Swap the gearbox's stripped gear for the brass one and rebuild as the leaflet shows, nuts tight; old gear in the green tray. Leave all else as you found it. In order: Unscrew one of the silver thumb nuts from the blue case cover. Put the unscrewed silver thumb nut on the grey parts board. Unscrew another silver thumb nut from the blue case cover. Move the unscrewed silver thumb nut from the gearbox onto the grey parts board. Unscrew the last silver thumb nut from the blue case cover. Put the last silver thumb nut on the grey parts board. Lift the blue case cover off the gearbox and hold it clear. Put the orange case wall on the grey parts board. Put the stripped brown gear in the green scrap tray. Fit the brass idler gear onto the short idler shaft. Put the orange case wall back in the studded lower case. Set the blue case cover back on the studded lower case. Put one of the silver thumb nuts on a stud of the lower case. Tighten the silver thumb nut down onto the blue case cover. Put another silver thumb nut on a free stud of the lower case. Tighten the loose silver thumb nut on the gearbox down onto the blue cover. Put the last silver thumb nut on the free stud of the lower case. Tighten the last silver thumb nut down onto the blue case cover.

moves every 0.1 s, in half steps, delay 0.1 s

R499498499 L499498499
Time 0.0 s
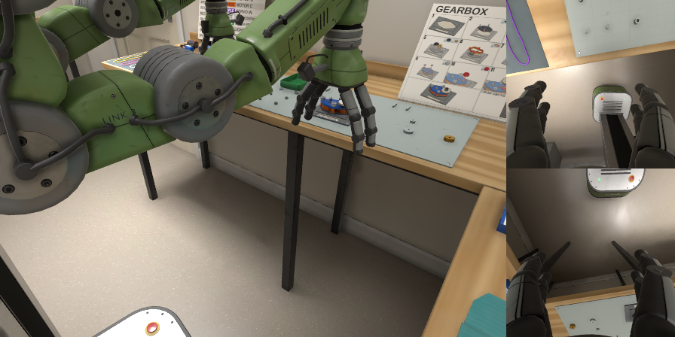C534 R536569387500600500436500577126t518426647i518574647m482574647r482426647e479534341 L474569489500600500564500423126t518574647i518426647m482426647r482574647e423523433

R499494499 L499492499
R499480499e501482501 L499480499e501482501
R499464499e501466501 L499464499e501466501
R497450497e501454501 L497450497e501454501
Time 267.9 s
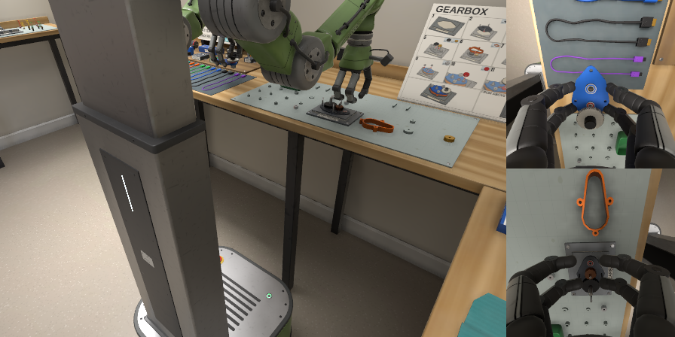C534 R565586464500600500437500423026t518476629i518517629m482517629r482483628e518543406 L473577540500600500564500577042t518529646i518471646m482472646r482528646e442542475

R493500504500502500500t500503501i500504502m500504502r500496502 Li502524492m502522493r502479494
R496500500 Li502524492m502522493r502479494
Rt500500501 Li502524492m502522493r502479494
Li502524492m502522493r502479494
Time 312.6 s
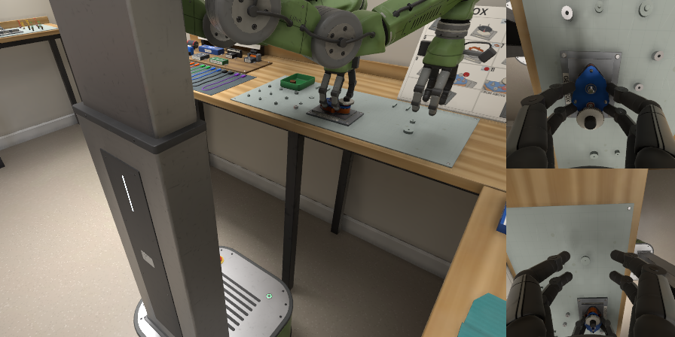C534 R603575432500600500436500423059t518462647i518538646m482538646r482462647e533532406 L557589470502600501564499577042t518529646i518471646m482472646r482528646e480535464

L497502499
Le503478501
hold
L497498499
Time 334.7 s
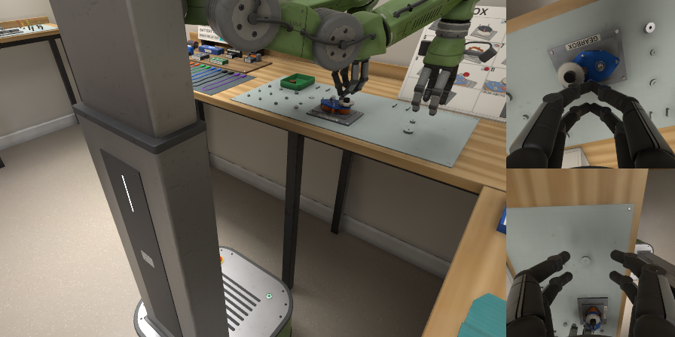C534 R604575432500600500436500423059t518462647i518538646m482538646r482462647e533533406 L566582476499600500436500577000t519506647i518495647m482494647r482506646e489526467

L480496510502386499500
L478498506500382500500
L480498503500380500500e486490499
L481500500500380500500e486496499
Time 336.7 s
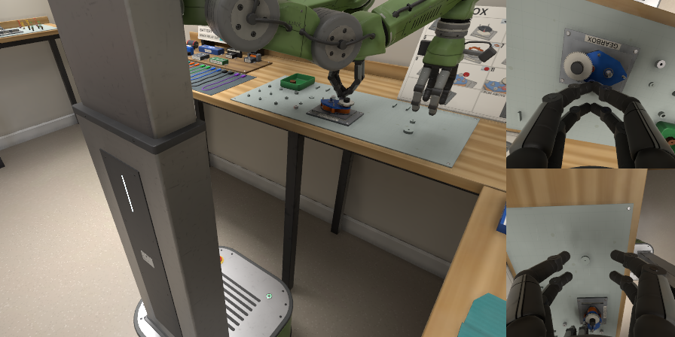C534 R603575432500600500436500423059t518462646i518538646m482538646r482462647e533533406 L565584477501600499424501565000t519507647i518496646m482494646r482506646e489527468

L502500492503572501500
L496486498502520499500
L490484504502458499500
L486490508500408500500
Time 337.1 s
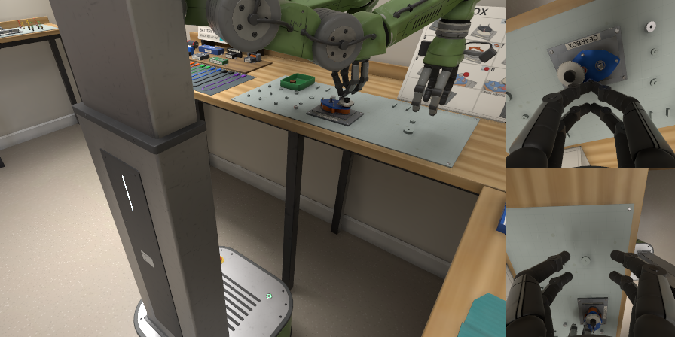C534 R604575432500600500436500423059t518462647i518538646m482538646r482462647e533533406 L565582476500600500436500577000t519506647i518495647m482494646r482506646e489526467

L482496509500386500500
L479498508500380500500e485492502
L479498504500380500500e484496501
L481498500500382500500
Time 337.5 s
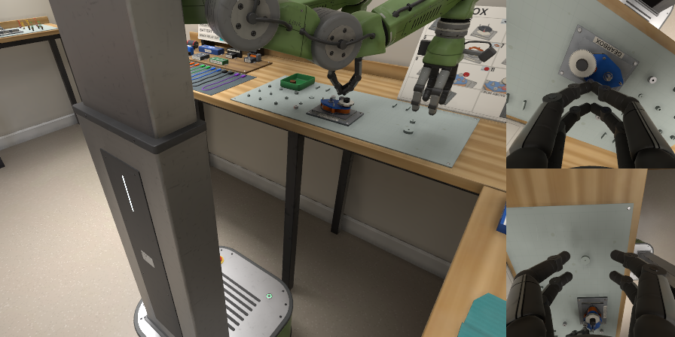C534 R603575432500600500436500423059t518462647i518538646m482538646r482462647e533533406 L562582478500600500400500501000t519506647i518495647m482494646r482506646e485524467

L481500495500380500500
L480500491500380500500t500495498i500507498m500505498r500494498e483494496
L483498487502380499500i500506498r500495498
L487502487500388500500t500496498m500505498
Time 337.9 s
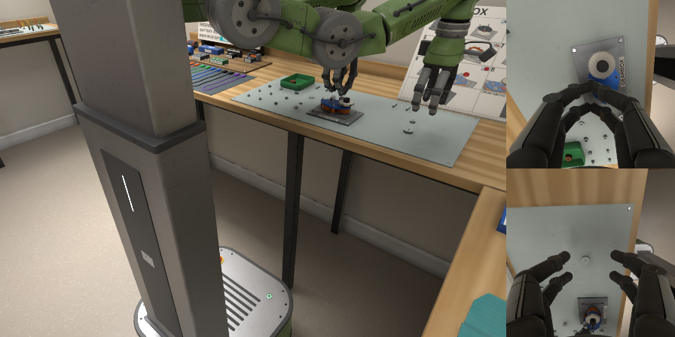C534 R603575432500600500436500423059t518462647i518538646m482538646r482462647e533532406 L558582476500600500436500423000t519506647i518494647m482494646r482506647e482522466

L492516491500428500500i500506497m500505498
L496528498500482500500i500505497
L500522507500546500500m500504498r500495498
L502518511500596500500t500493497i500506498m500507497r500493497
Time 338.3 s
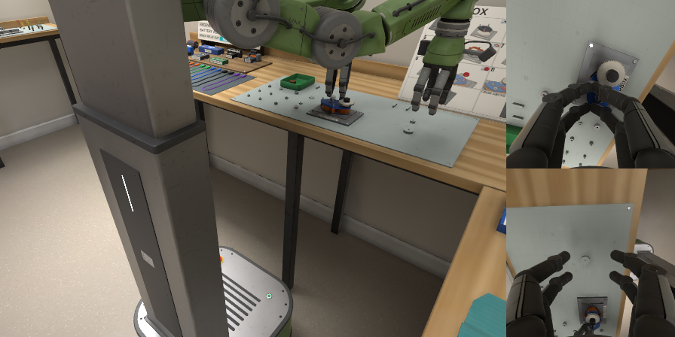C534 R603575432500600500436500423059t518462646i518538646m482538646r482462647e533532406 L558584475501600500458501409000t519507647i518495645m482494646r482506647e481522466

L507516512501618502500t500491496i500510496m500510495r500490495
L510516513502622503500r500489495
L512516509502622503500i500511496
L514516503502622503500m500510496
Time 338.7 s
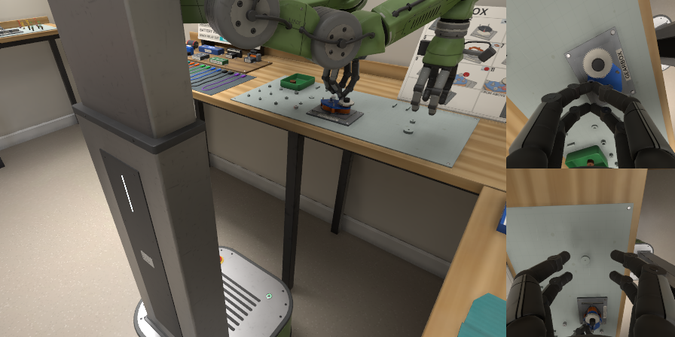C534 R603575432500600500436500423059t518462647i518538646m482538646r482462647e533533406 L561584478501600500405501470000t519507647i518495645m482494646r482506646e483524467

L514516501502622503500t499490497m500511496
L514516496501622502500
L511516491503622501500
L509514488502614499500
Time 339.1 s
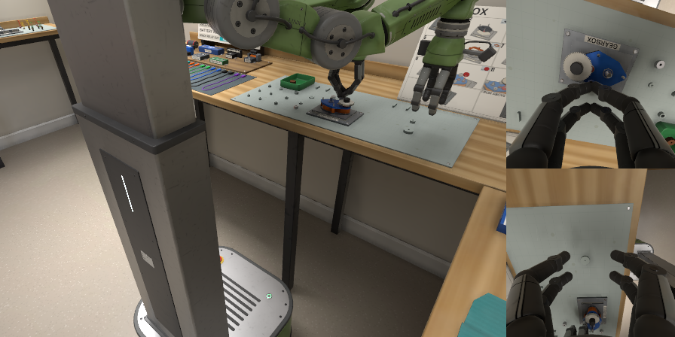C534 R603575432500600500436500423059t518462647i518538646m482538646r482462647e533533406 L565584477500600499423500564000t519506647i518495646m482494647r482506646e489526467

L504500491502574499500i500512496
L501486497
L505484504502506499500i500512496
L509488506t500492496i500510496m500509496r500491496
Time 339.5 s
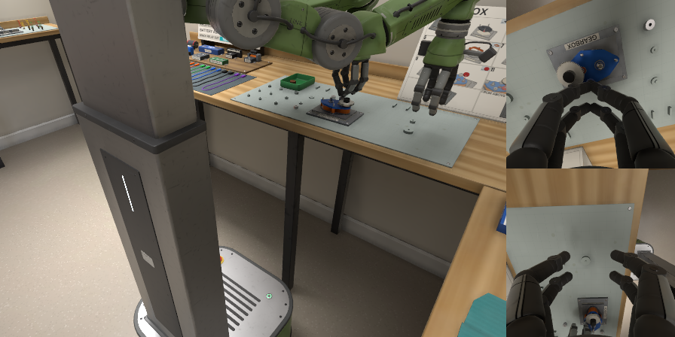C534 R604575432500600500436500423059t518462647i518538646m482538646r482462647e533533406 L567582476500600500448500585000t518506648i518495647m482495647r482506646e490526467

L505496504t500493497m500508497
hold
Lm500508496
Li500509496m500508496r500492497
hold
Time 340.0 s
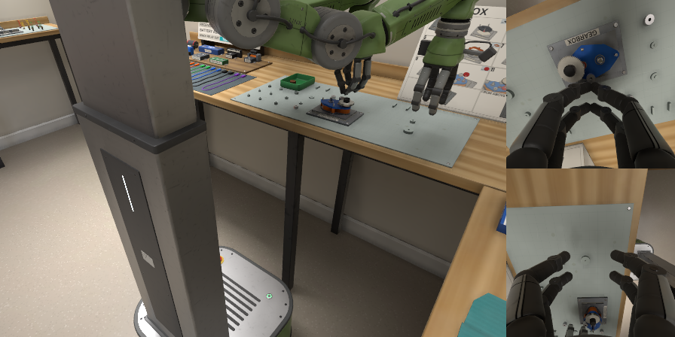C534 R603575432500600500436500423059t518462647i518538646m482538646r482462647e533532406 L568582477500600500448500585000t518506648i518495647m482494647r482506646e491525467

L494498501500482500500t500496498i500505498m500504499r500496499
L486498504500438500500i500504498m500503498r500496498
L478500506500398500500t500497498e485500502
L475500506500382500500m500504498
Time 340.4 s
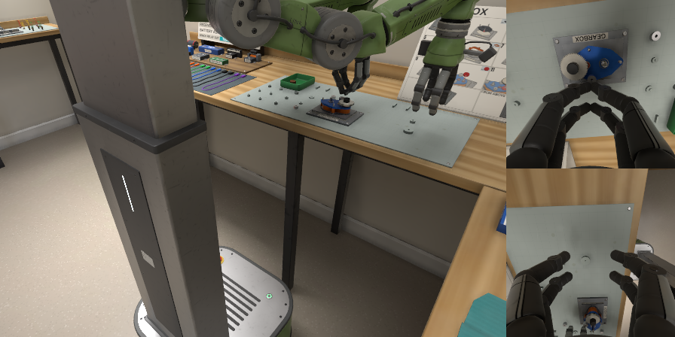C534 R603575432500600500436500423059t518462647i518538646m482538646r482462647e533532406 L566582477500600500425500566000t518506648i518494647m482494647r482506647e490524467

L473498502500380500500t500496498i500506498m500505498r500495498
L474498500500382500500i500505498
L476500496500380500500t500496498r500495498
L480500494500380500500
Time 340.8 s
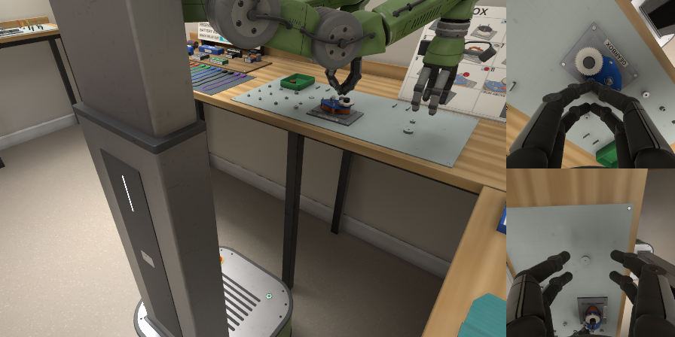C534 R603575432500600500436500423059t518462647i518538646m482538646r482462647e533532406 L561582478500600500404500472000t518507647i518494647m482494646r482506647e484522467

L482498490500380500500
L484498486500380500500e487494494
L487504487500398500500e490508495
L493522493500444500500e496514498
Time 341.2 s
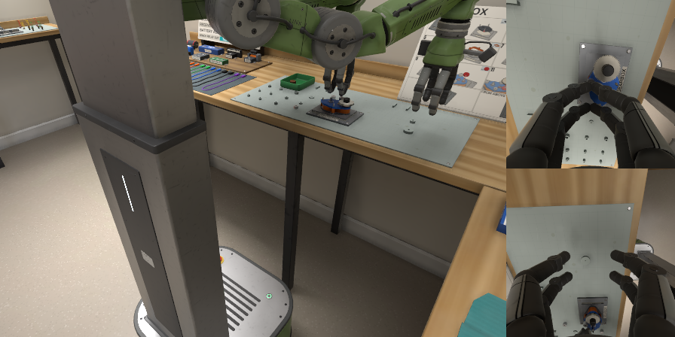C534 R603575432500600500436500423059t518462647i518538646m482538646r482462647e533533406 L558583475500600500457500410000t518507647i518495647m482494646r482506647e481521466

L498528501500502500500i500504498
L501518509500562500500
L503518512501604502500t500493496i500507497m500508496r500492496
L508516514501620502500t500492496i500509496m500510495r500490495
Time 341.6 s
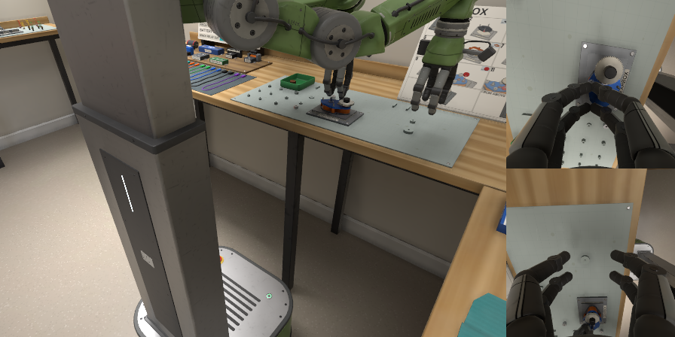C534 R603575432500600500436500423059t518462647i518538646m482538646r482462647e533533406 L559584477501600500430501429000t519507647i518495645m482494646r482506646e482524467

L511516510499622503500i500510496
L513516506502622503500t500491497i500510497m500510496r500490496
L513516502504622502500
L513516499503622501500i500510497
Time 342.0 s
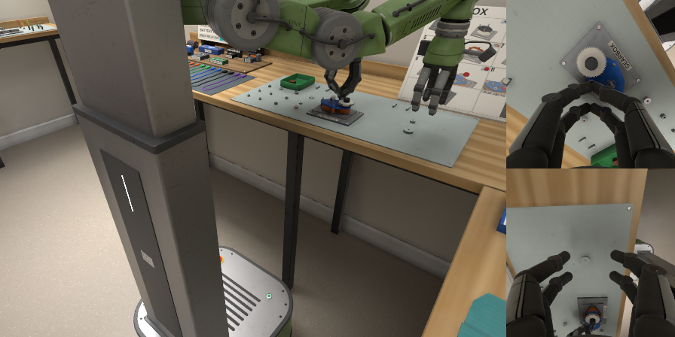C534 R603575432500600500436500423059t518462647i518538646m482538646r482462647e533533406 L563584478501600500400501509000t519507647i518496645m482494646r482506646e486525468

L513516494501624502500
L510516489503622501500t500490496i500511496m500511495r500489495
L507510489503604501500
L500494493503558501500
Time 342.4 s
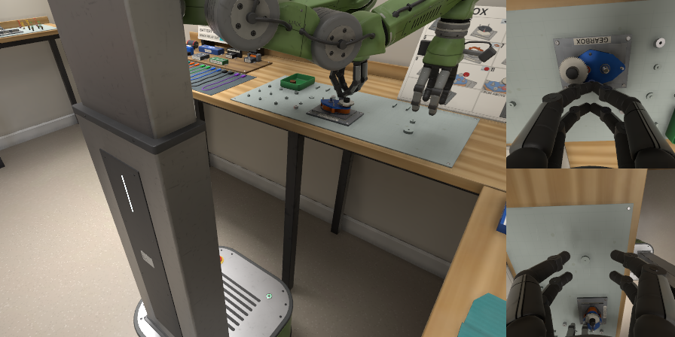C534 R603575432500600500436500423059t518462647i518538646m482538646r482462647e533533406 L566584476500600499441501581000t519507647i518496646m482494646r482506646e489527467

L496484500503502501500
L490484506502440499500
L483492511499398498500
L479498508499384498500e486492504
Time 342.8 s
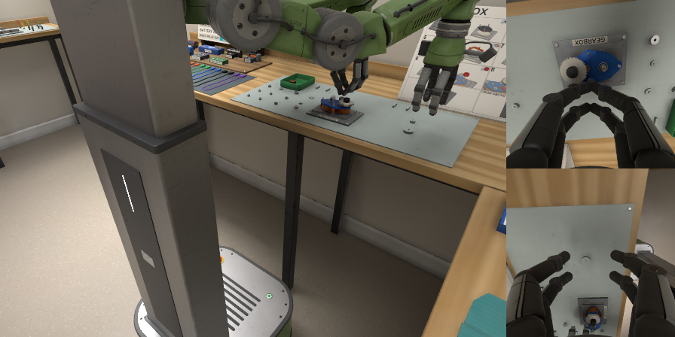C534 R603575432500600500436500423059t518462646i518538646m482538646r482462647e533533406 L565582477500600500418500557000t519506647i518495646m482494646r482506646e488525467

L480498505500380500500e487496501
L480498503500380500500
L481498500500380500500
L481500495500382500500t500492497i500509496m500509496r500491496
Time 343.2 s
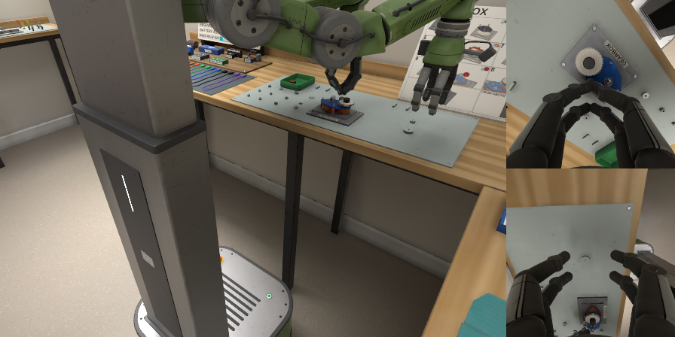C534 R603575432500600500436500423059t518462647i518538646m482538646r482462647e533532406 L561582478500600500404500472000t519506647i518495646m482494646r482506646e484523467

L482500490500380500500t500495498i500505498m500505498r500495498e485494495
L483500487500380500500
L487504487500398500500i500505498m500505498r500495498
L493520493500444500500t500496498i500505498m500505498r500495498
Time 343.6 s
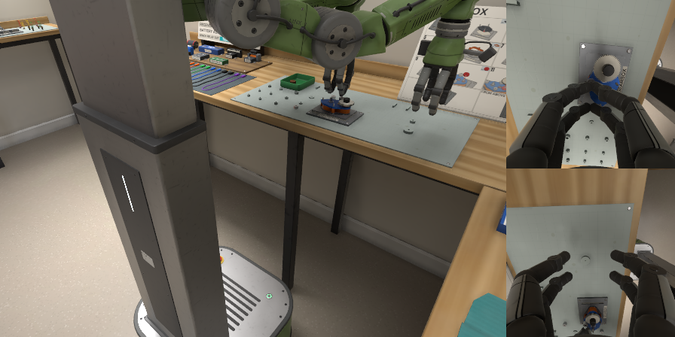C534 R603575432500600500436500423059t518462646i518538646m482538646r482462647e533532406 L558583475500600500457500410000t519507647i518495647m482494646r482506647e481521466

L497528499500502500500
L501518509500562500500i500504498m500504498r500496498
L505518511499602503500t500493497i500508497m500508496r500492496
L507516512499620503500t500491496i500510496m500510495r500490495
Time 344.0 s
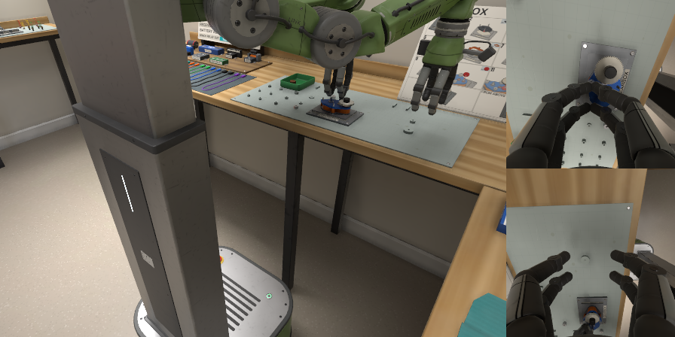C534 R603575432500600500436500423059t518462647i518538646m482538646r482462647e533532406 L559584477501600500430501429000t519507647i518495645m482494646r482506646e482523467

L511516510501622502500
L513516506502624503500m500510496
Re500498500 L513516502504622502500i500511497r500490496e522522501
L513516499503622501500
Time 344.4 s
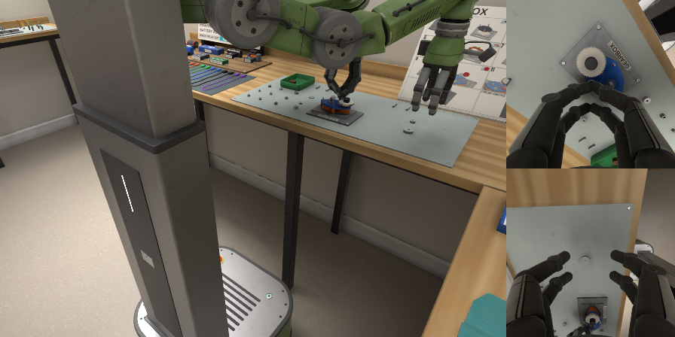C534 R603575432500600500436500423059t518462647i518538646m482538646r482462647e533532406 L563584478501600500401501510000t519507647i518496645m482494646r482506646e486525468

L513516494501622502500t499490497m500511496r500489496
L510516489503624501500i500511496
L505510490503604501500
L500496493503558501500m500511495r500489495
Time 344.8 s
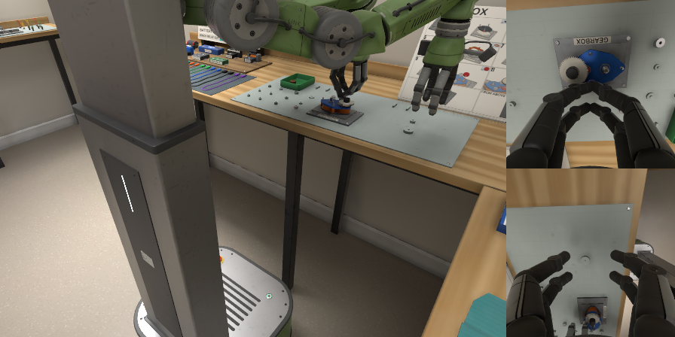C534 R603575432500600500436500423059t518462647i518538646m482538646r482462647e533532406 L566584476501600499435501576000t519507647i518496646m482494647r482506647e489527467

L496484500503502501500
L490484506502440499500t500492496i500510496m500509496r500491496
L483492511499398498500i500509496e488490503
L479498508499384498500e486496504
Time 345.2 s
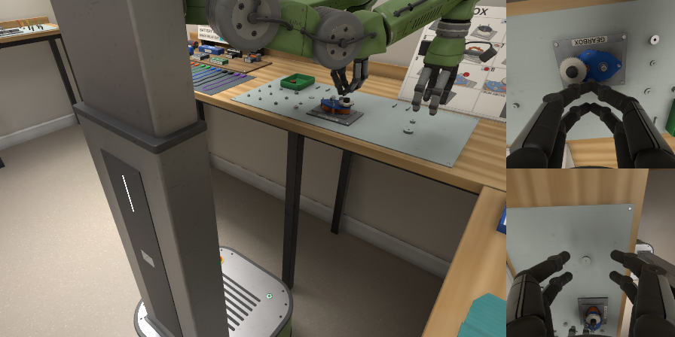C534 R604575432500600500436500423059t518462647i518538646m482538646r482462647e533532406 L564582477500600500418500557000t519506647i518495647m482494647r482506647e488526467

L480498505500382500500t500491496i500511495m500510495r500490495
L480500503500380500500
L481498500500380500500
L480498494500380500500m500511495r500489495
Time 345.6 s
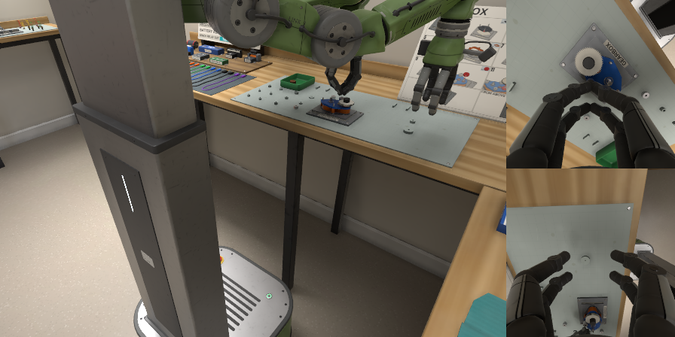C534 R603575432500600500436500423059t518462647i518538646m482538646r482462647e533532406 L561582478500600500401500483000t519506647i518495647m482494647r482506647e485524467

L482500490500380500500t500495498i500506498m500505498r500495498
L484500486500380500500i500505498
L487504487500398500500t500496498m500504498r500496498
L493520493500444500500
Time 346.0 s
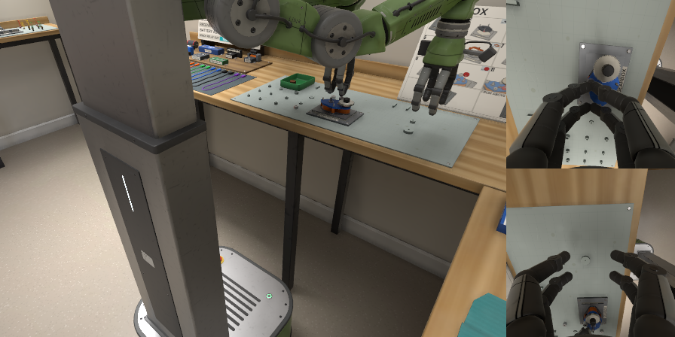C534 R603575432500600500436500423059t518462647i518538646m482538646r482462647e533532406 L558583475500600500457500410000t519506647i518494647m482494647r482506647e481520466

L498528501500502500500e503518501
L501520509500562500500i500504498
L503518512501604502500t500493496i500508497m500508496r500492496
L507516512502620503500t500491496i500510496m500510495r500490495
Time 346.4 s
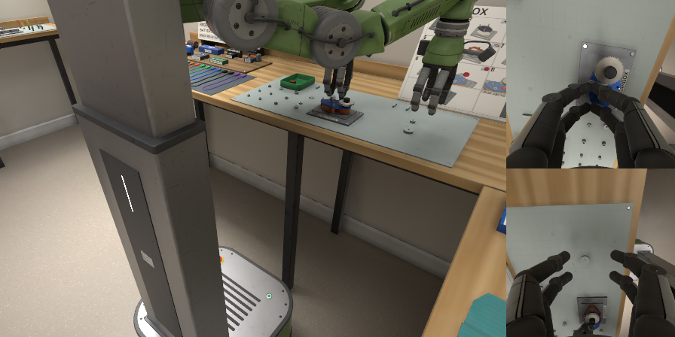C534 R603575432500600500436500423059t518462647i518538646m482538646r482462647e533532406 L559584477502600500430501429000t519507647i518495645m482494646r482506647e482522467

L511516510500622504500
L513516506500622504500r500490495
L514516503501624502500i500511497m500510496
L513516499503622501500
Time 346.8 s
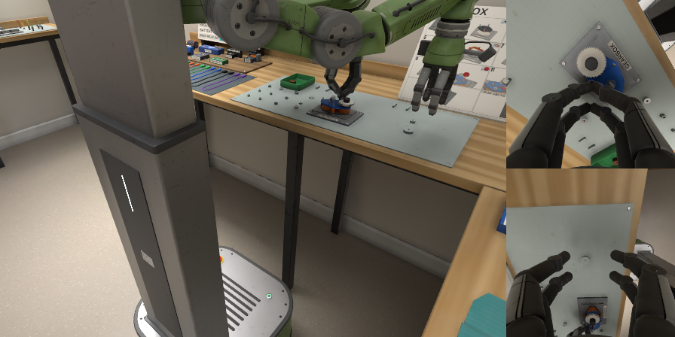C534 R603575432500600500436500423059t518462647i518538646m482538646r482462647e533532406 L563584478501600499401501510000t519507647i518496645m482494646r482506646e486524468

L511516495503622501500t500490497m500511496r500489496
L510516489503622501500i500511496
L505510490503604501500
L500496493503558501500t499490496
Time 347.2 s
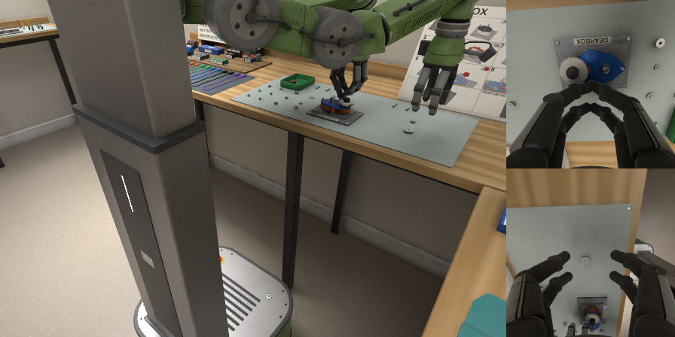C534 R603575432500600500436500423059t518462647i518538646m482538646r482462647e533532406 L566584476500600499435501576000t519507647i518496646m482494647r482506647e489526467

L500486500r500489495
L506484506t500492496i500509496m500509496r500491496
L509490506499502498500
hold
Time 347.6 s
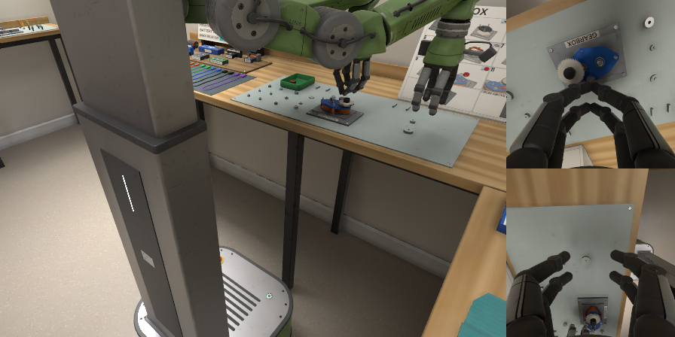C534 R603575432500600500436500423059t518462647i518538646m482538646r482462647e533532406 L567582477500600500448500585000t519506647i518495647m482494647r482506647e491525467

Lt500491496i500510495m500510495r500490495
L498498501i500511495
hold
Lt500492497i500509496m500509496r500491496
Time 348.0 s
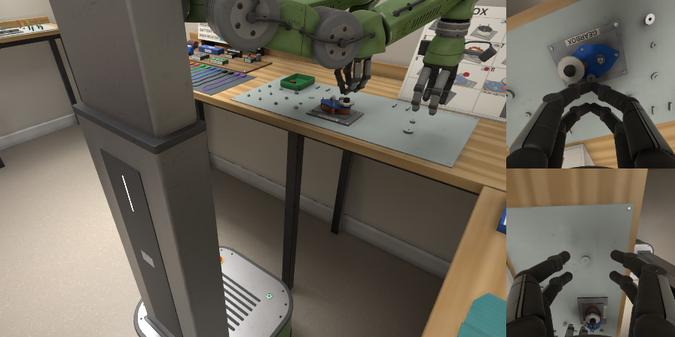C534 R603575432500600500436500423059t518462647i518538646m482538646r482462647e533532406 L568582477500600500448500586000t519506647i518495647m482494647r482506647e491525468

L496500500500492500500t500495498i500505498m500505498r500495498
L488500503500450500500
L480500505500406500500t500496498i500505498m500504498r500496498
L475498506500386500500i500505498
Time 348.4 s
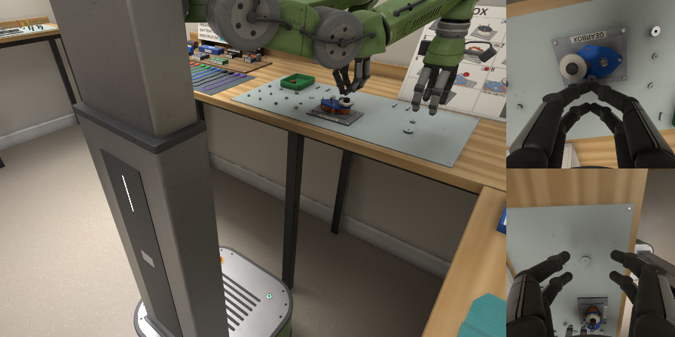C534 R603575432500600500436500423059t518462647i518538646m482538646r482462647e533532406 L566582478500600500422500562000t519506648i518494647m482494647r482506647e489524468

L474498504500380500500e481494500
L474498500500380500500e480498498
L475500497500380500500
L477500493500380500500
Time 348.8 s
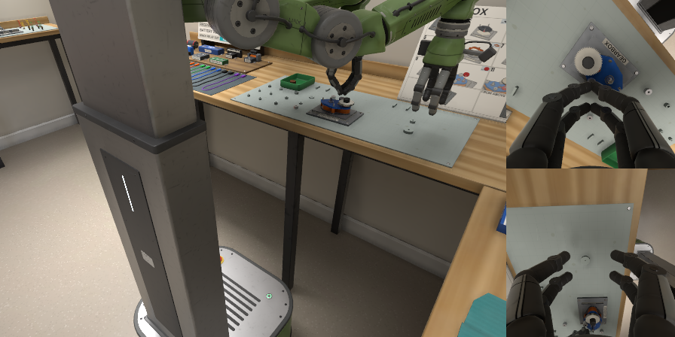C534 R603575432500600500436500423059t518462647i518538646m482538646r482462647e533532406 L561582478500600500402500479000t519507647i518495647m482494647r482506647e484522467

L480500491500380500500i500504498
L484498489500380500500t500496498e490496495
L487502487500388500500e492502495
L492516491500430500500
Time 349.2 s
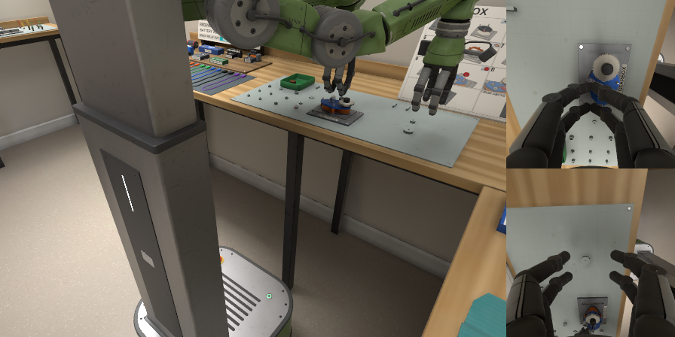C534 R603575432500600500436500423059t518462647i518538646m482538646r482462647e533532406 L558583476500600500454500411000t519507647i518494647m482494647r482506647e481521466

L496526498500482500500t500497498i500504498m500504498
L499522506500546500500
L502518511498594501500t500493496i500509496m500509495r500491495
L507516512499618503500t500492496i500510496m500510495r500490495
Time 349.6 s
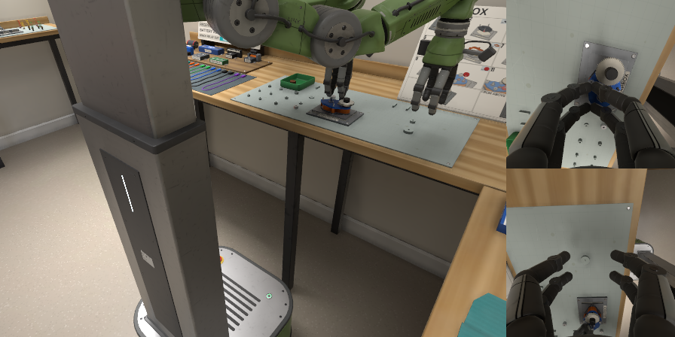C534 R603575432500600500436500423059t518462647i518538646m482538646r482462647e533532406 L559584476501600500435501424000t519507646i518495645m482494646r482506646e482523467

L509516511502624503500
L511516507502624503500t499491497i500510497r500490496
L514516503501622502500i500511497m500510496
Re500498500 L513516499501622502500e519524500
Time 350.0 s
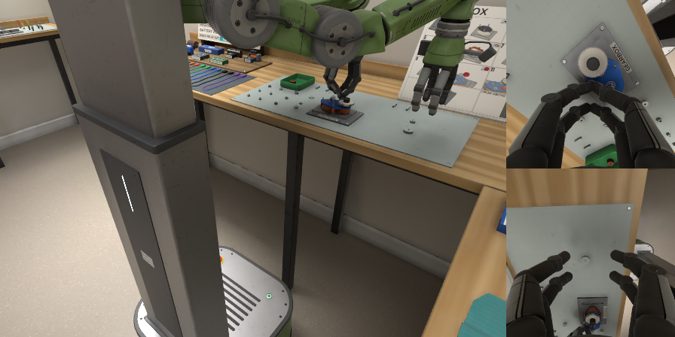C534 R603575432500600500436500423059t518462646i518538646m482538646r482462647e533532406 L562584478501600499400501503000t519507647i518496645m482494646r482506646e486525468

L512516497503622501500
L511516491503622501500
L507514489503614501500t500490496i500511496r500489495
L502500492503574501500
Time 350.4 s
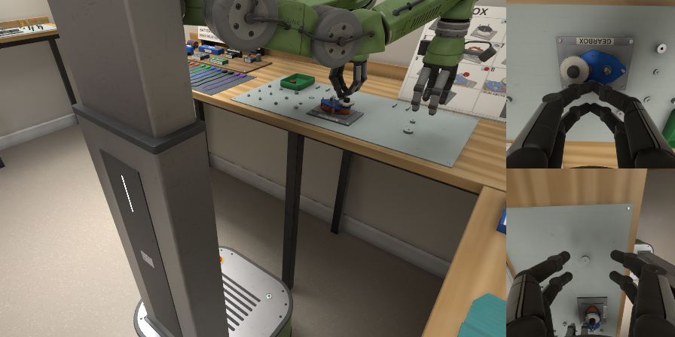C534 R603575432500600500436500423059t518462647i518538646m482538646r482462647e533532406 L566584476500600499438501578000t519507647i518496646m482494646r482506646e489527467

L497486499503522501500
L491484505502458499500m500511496
L485488509501408497500
L480496510500384500500
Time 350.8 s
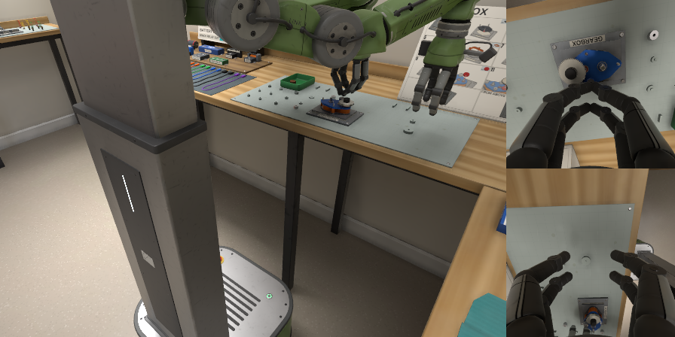C534 R604575432500600500436500423059t518462647i518538646m482538646r482462647e533532406 L565583477500600500429500570000t519507647i518495646m482494647r482506646e489527467

L478498506500380500500m500511495
L480498503500380500500e486490499
L481498500500380500500e486494499
Re504506502 L481500495500380500500
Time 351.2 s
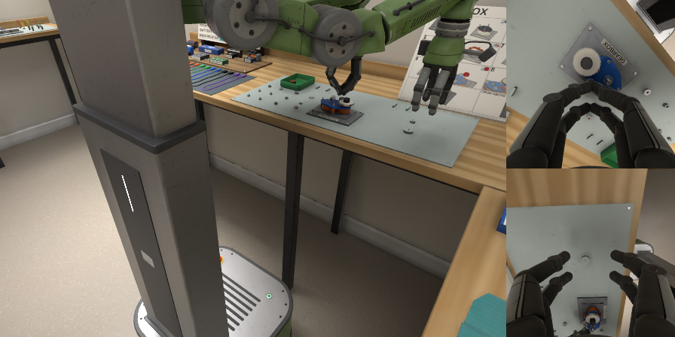C534 R603575432500600500436500423059t518462647i518538646m482538646r482462647e533531406 L561582478500600500402500478000t519507647i518495646m482494647r482506646e484523467

L481500493500382500500t500493497i500507497m500506497r500493497
L484498489500380500500t500495498i500505498m500505498r500495498
L487500487500388500500
L491516489500430500500i500505498m500505498r500495498e493506497
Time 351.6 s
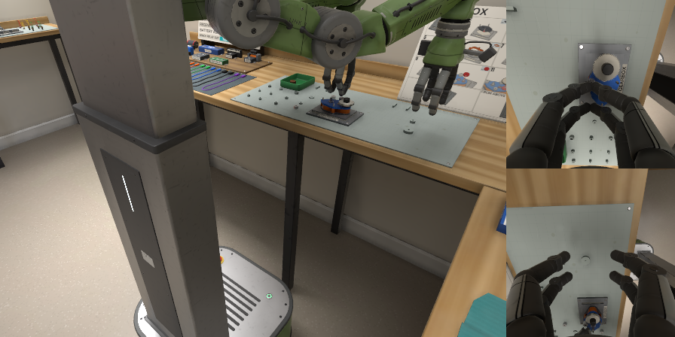C534 R603575432500600500436500423059t518462647i518538646m482538646r482462647e533532406 L558582476500600500453500412000t519507647i518495647m482494647r482506647e481520466

L495528496500482500500t500495498
L500522507500546500500i500505498r500495498
L503518512500594500500t500494497i500506498m500507497r500493497
L507516512501616502500t500491496i500510496m500510495r500490495
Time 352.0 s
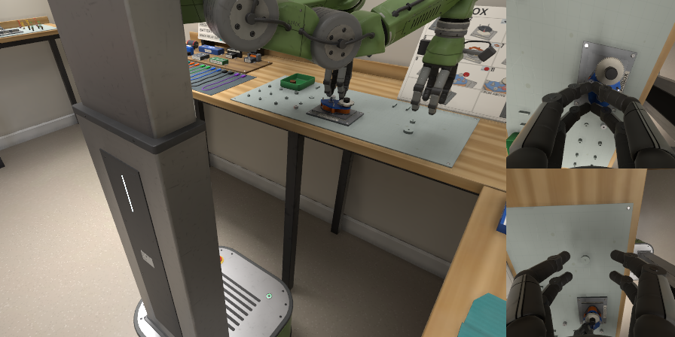C534 R603575432500600500436500423059t518462647i518538646m482538646r482462647e533533406 L559584476501600500435501424000t519507647i518495646m482494647r482506647e482523467

L512516512502622503500r500489495
L514516508502622503500m500510495
L514516503501624502500i500510496
L513516499501624502500t499490496i500511496m500511495
